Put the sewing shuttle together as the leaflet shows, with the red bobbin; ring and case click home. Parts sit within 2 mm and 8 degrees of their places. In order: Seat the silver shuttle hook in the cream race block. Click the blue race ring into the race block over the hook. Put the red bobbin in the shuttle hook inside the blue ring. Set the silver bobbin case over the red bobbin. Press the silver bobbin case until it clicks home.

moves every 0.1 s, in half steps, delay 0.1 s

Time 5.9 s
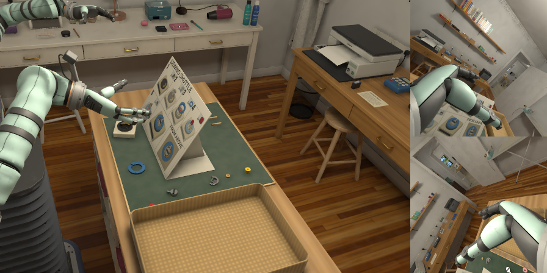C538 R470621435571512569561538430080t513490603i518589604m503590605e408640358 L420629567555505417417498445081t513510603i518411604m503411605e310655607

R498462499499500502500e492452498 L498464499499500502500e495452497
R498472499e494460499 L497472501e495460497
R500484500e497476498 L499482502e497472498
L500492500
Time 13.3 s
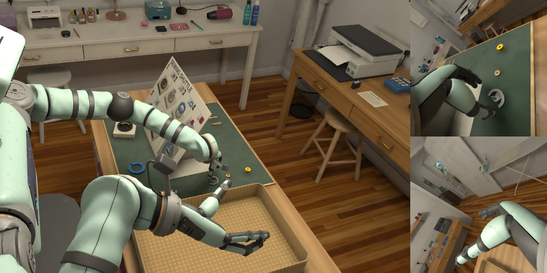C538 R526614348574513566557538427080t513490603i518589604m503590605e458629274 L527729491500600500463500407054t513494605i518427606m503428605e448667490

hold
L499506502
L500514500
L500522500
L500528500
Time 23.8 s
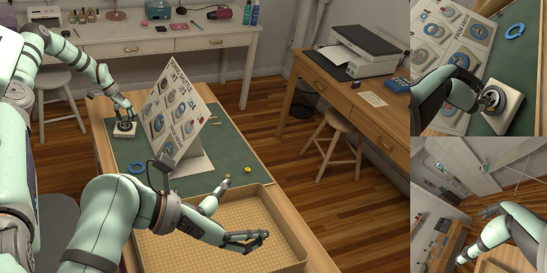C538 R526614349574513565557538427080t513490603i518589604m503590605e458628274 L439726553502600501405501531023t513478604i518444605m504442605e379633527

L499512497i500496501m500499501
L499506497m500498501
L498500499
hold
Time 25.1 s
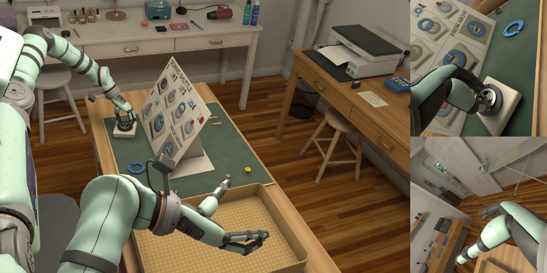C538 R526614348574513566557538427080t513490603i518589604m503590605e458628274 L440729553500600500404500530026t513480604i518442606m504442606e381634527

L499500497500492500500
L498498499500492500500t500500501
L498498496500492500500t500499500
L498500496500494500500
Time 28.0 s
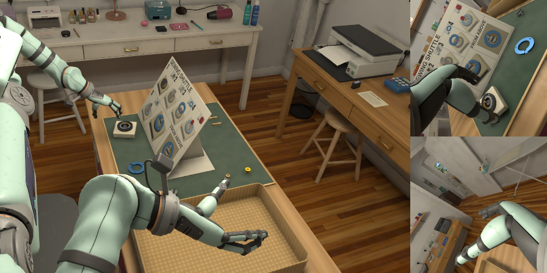C538 R525614348574513565557538427080t513490603i518589604m503590605e458628274 L428710534508598517401510493074t512504604i518418606m503418606e353615514

L533504452494492499500
L535510456493492500500
L537512459493492500500
L537512459493492500500
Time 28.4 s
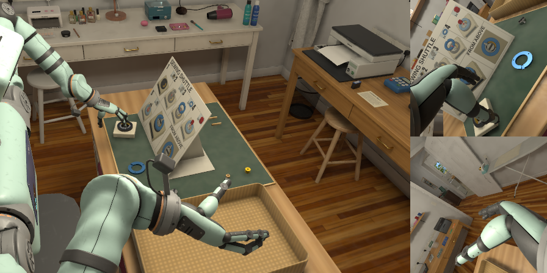C538 R526614348574513565557538427080t513490603i518589604m503590605e458628274 L435712524507599513401509486074t512504604i518418606m503418606e361614516

L539514460495494501500
L540518463495494501500
L539518465492494502500
L540520463492494502500
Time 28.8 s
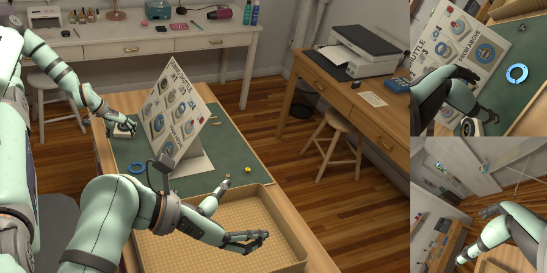C538 R526614348574513566557538427080t513490603i518589604m503590605e458628274 L444716515505600508402506480074t512504604i518418606m503418606e363626522

L547528455492492502500
L552536449491492504500
L547538455493494505500
L535536467496494502500
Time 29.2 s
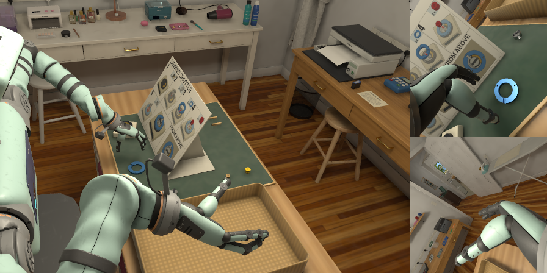C538 R526614349574513566557538427080t513490603i518589604m503590605e458628274 L455724504501600501403501474074t512504604i518418606m503418606e370653527

L521528480497496501500
L508518491
L500508496
L497502498
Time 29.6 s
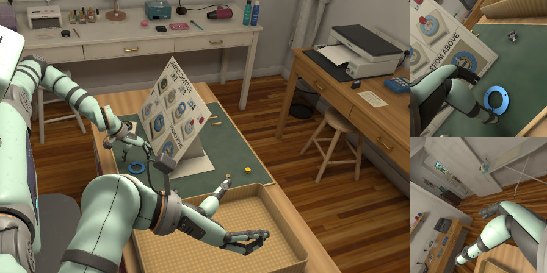C538 R526614348574513565557538427080t513490603i518589604m503590605e458628274 L458729501500600500404500473074t512504604i518418606m503418606e373660526

hold
hold
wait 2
L500506500
L500518500
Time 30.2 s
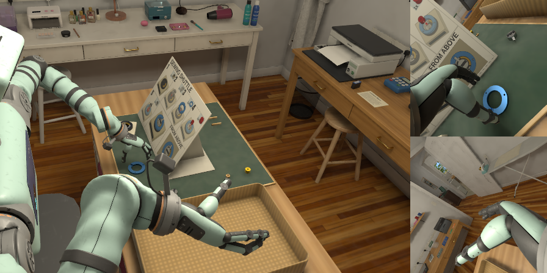C538 R526614348574513565557538427080t513490603i518589604m503590605e458628274 L458730501500600500404500473074t512504604i518418606m503418606e373661526

L497526501500498500500
L497530501
L498526499
L498518499
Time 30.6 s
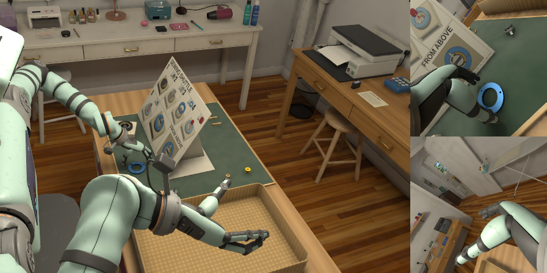C538 R526614348574513566557538427080t513490603i518589604m503590605e458628274 L458736501500600500404500472074t512504604i518418606m503418606e373665525

L498512499
L498510499
hold
L498500499
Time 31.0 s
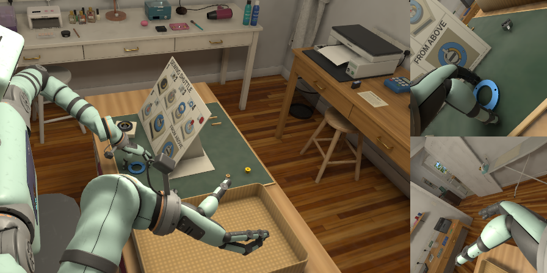C538 R526614348574513566557538427080t513490603i518589604m503590605e458628274 L459739501500600500404500472073t512504604i518418606m503418605e373668524

hold
Lt500497500i500502500m500503500
Lt500491500i500507500m500508500
Lt500489500i500511500m500511500
Lt500497500i500501500m500502500
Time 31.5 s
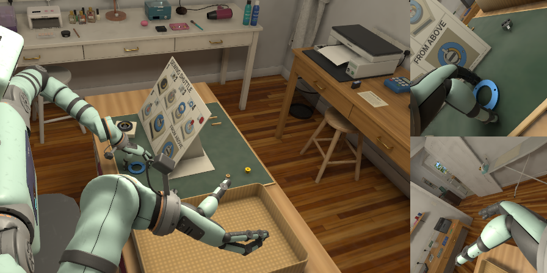C538 R526614348574513566557538427080t513490603i518589604m503590605e458628274 L459740501500600500404501472069t512501605i518420606m503419605e373669524

Lt500493500i500503500m500505500
Lt501489500i499506500m500504500
Lm500505500
Lt501489500i500507500m500506500
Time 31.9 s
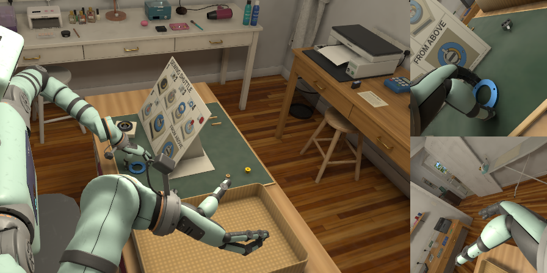C538 R526614348574513566557538427080t513490603i518589604m503590605e458628274 L459740501500600500404500472057t512494605i518425606m503424605e373669524

Li500507500
hold
Li500507500
L496498500
L496484500500498500500
L496466502
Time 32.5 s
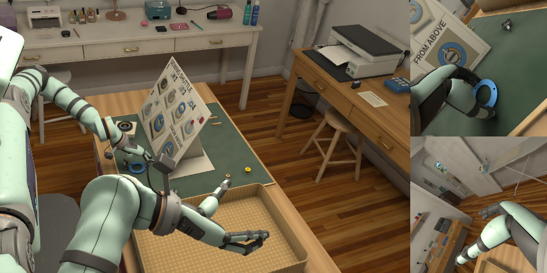C538 R526614348574513566557538427080t513490603i518589604m503590605e458628274 L458739501500600500404500472056t513494605i518425606m503425605e373669524

L493442512502496497500
L488426525507492492500
L476432553512484486500
L466444579516476480500
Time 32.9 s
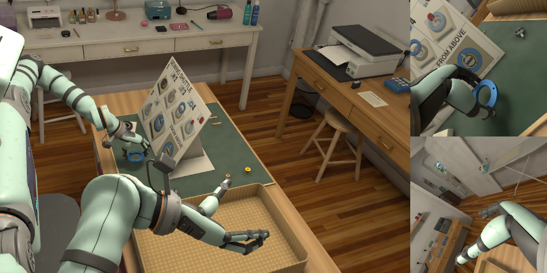C538 R526614349574513566557538427080t513490603i518589604m503590605e458628274 L457727506504600504406505467056t513494605i518426605m503425605e370660526

L459460594515472481500
L458478600511472488500
L459490606503470495500
L459494606494470503500
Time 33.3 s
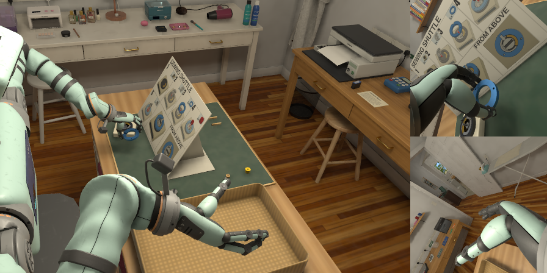C538 R526614348574513566557538427080t513490603i518589604m503590605e458629274 L449720528514598515416519449056t513494605i518426605m503425605e361645525

L463496599485472510500t500489499
L469500589481474512500
L476508569484480512500
L481516549487486511500
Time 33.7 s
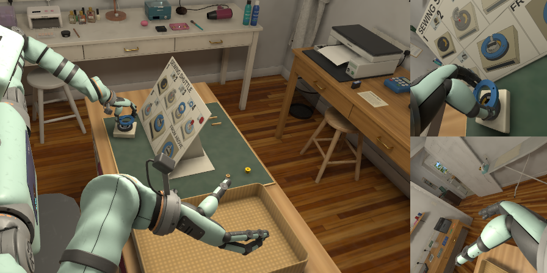C538 R526614349574513566557538427080t513490603i518589604m503590605e458629274 L442720549505600505427507432056t513494604i518426605m503425605e362636524

L488520528492492507500
L495520509496496502500
L497510501
hold
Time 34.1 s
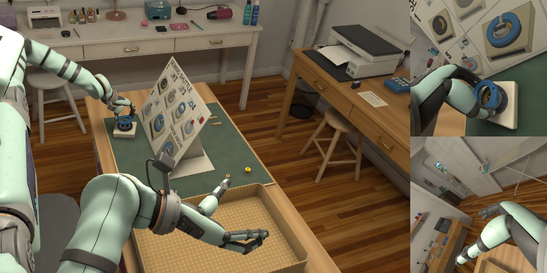C538 R526614349574513566557538427080t513490603i518589604m503590605e458629274 L439725554500600499431500428056t513494604i518426605m503425605e363640525

hold
L500506496506504501500
L500514496508508502500
L499516497506506501500
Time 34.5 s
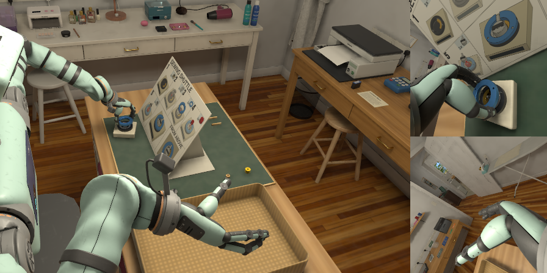C538 R526614348574513566557538427080t513490603i518589604m503590605e458628274 L440727554500600502430501429056t513494604i518426605m503425605e363641525

L499516497503504502500
L498512499
L498510499
L498506499
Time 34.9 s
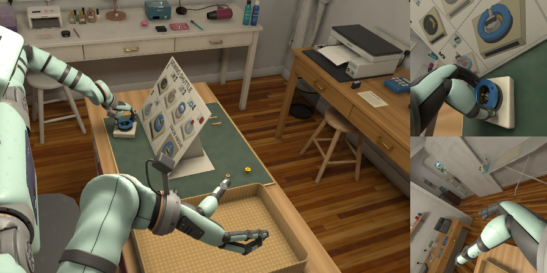C538 R526614348574513566557538427080t513490603i518589604m503590605e458628274 L440730554498600504428502431056t512494604i518426605m503426605e363645525

Lt500491500i499505500m501502500
Lt500497500i500502500m500501500
Lt500501500i500499500m500499500
Lt500501500i500499500
Lt500502500i500498500m500498500
Lt500502500i500497500m500497500
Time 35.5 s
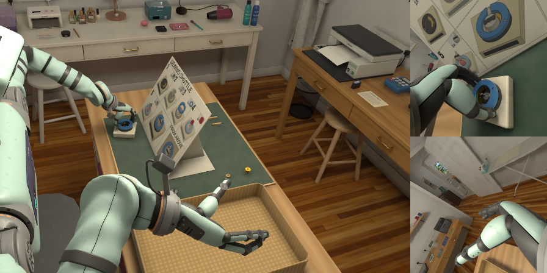C538 R526614348574513566557538427080t513490603i518589604m503590605e458629274 L440731554498600504428502431059t512496604i518425605m503425605e363646525

Lt500507500i500494500m500495500
Lt500505500i500496500
Li500498500m500498500
hold
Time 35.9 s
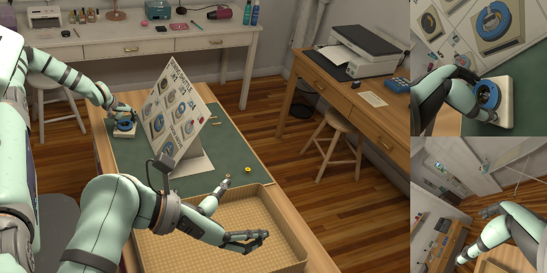C538 R526614349574513565557538427080t513490603i518589604m503590605e458628274 L440731554498600504428502431069t512502604i518420605m503420605e363646525

Lt501500500
L498488499
L498480499
L499482502497500498500
L499488502493500496500
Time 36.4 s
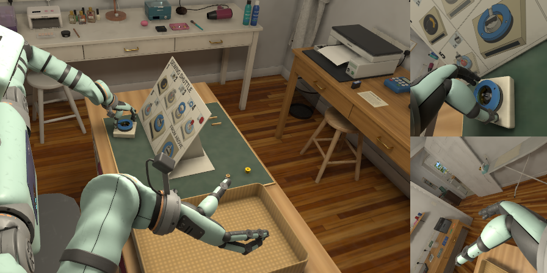C538 R526614349574513565557538427080t513490603i518589604m503590605e458628274 L439729554498600504428502431070t513502604i518420605m503420605e362644525

L499492502495500497500
hold
hold
L498498499t500496500i499502500m500503500
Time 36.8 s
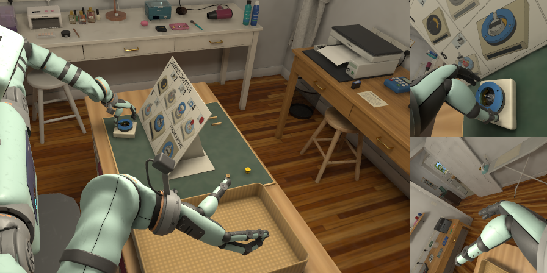C538 R526614349574513565557538427080t513490603i518589604m503590605e458628274 L440728554500600501428501431070t513502604i518420605m503420605e363643525

Lt500490500i499508500m500509500
Lt500487500i500512500m500512500
Lt500487500i500511500m500512500
Lt500495500i500510500m500507500
Lt500496500i500505500m500505500
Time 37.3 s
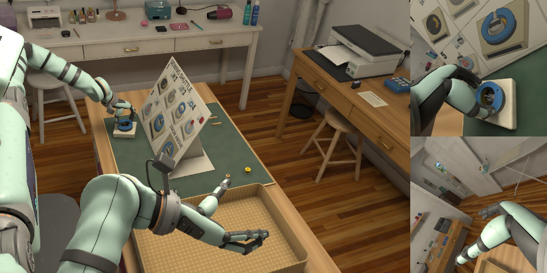C538 R526614349574513566557538427080t513490603i518589604m503590605e458628274 L440728554500600501428501431047t513490604i518430605m503431605e363643525

Lt500497500i500504500m500504500
Lt500501500i500501500m501500500
Lt500496500i500504500m500501500
Lt500499500i500501500m500501500
Lt500497500i500502500
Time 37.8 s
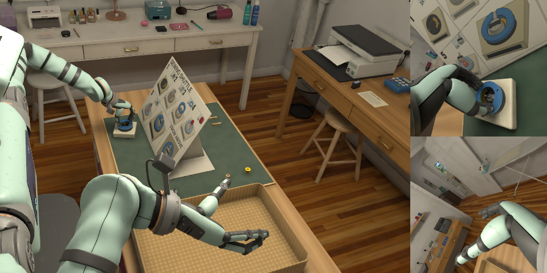C538 R526614349574513566557538427080t513490603i518589604m503590605e458628274 L440728554500600501428501431037t513486604i518437606m503436605e363643525

Lt500499500i500499500
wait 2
L498500499
L498504499
L498508499
L498514499
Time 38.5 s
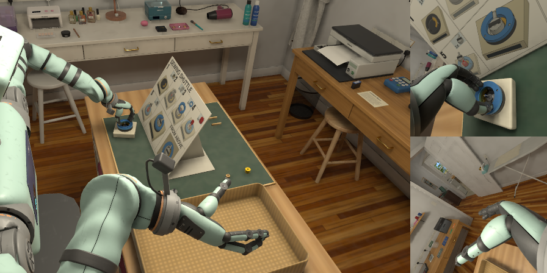C538 R526614348574513566557538427080t513490603i518589604m503590605e458628274 L440729554500600501428501431035t513485604i518437605m503437605e363643525

L498518499
L498522499
L497524501
L497526501
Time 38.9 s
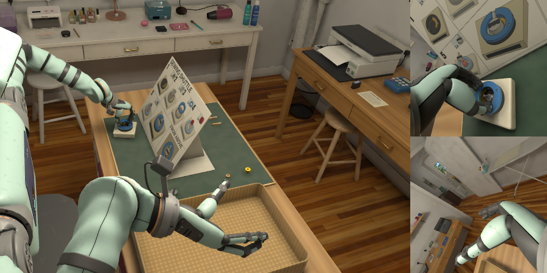C538 R525614347574513566557538428080t513490603i518589604m503590605e458628274 L440729554501600501428502431035t512484604i517437605m503437605e363645525

hold
L497528501i501501500
Lt501501501
hold
L498530503
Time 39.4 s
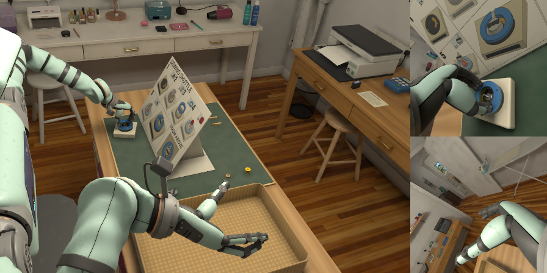C538 R525614347574513566557538428080t513490603i518589604m503590605e458628274 L440729554501600501428501431035t512484604i518436605m503437605e363645525

hold
Li500502500
Lt501502502
Lm500499501
hold
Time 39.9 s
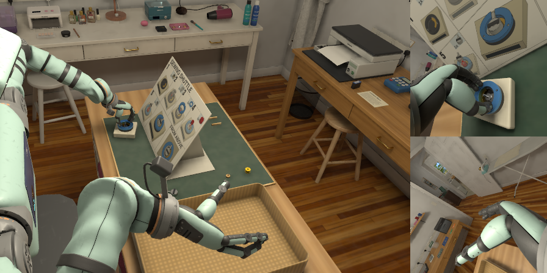C538 R525614347574513566557538428080t513490603i518589604m503590605e458628274 L440729554501600501428501431035t512484604i518436605m503437605e363645525

Li500502500
L498524503t502506501i500498500m501497501
L500510500501500498500t502508500i500497500m501497500
L513490489504502493500
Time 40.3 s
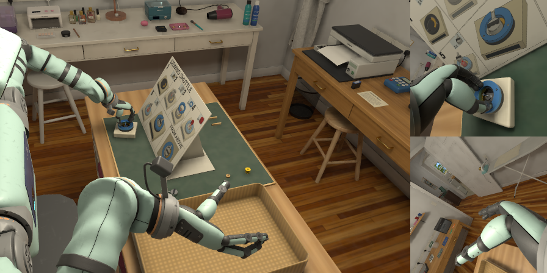C538 R525614347574513566557538428080t513490603i518589604m503590605e458628274 L440729554500600500428500431033t513482605i518437605m504436605e363644525

L533468475509502489500t501509500i500498500m500497500
L552450458512504484500t500503500
L566446441515506478500t499499500m499500500
L579454432518508476500t499497500m499501500
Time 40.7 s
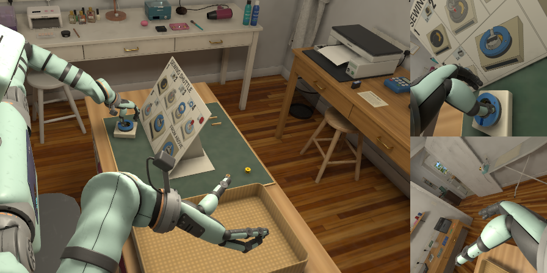C538 R526614349574513565557538427080t513490603i518589604m503590605e458628274 L447724549507600505427509432044t514490605i518435605m504433605e363644525

L584462431519508474500
L583470432519506474500t499494500i500504500m500505500
L582476430517508475500t500496499i500502500m500501500
L581482424516510477500t500492498i500506499m500503499e549592487
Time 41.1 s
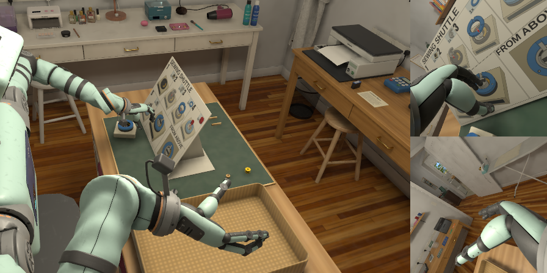C538 R526614348574513565557538427080t513490603i518589604m503590605e458628274 L468714532528594520428534440037t513486605i518436605m503436605e369665524

L575486419515510478500t500499500i500501500m500501500e555588481
L568494410511512481500t500496500i500502500m500502500e556582475
L556506403505514487500t500501501i500499501e554572471
L539516398500514496500e549560471
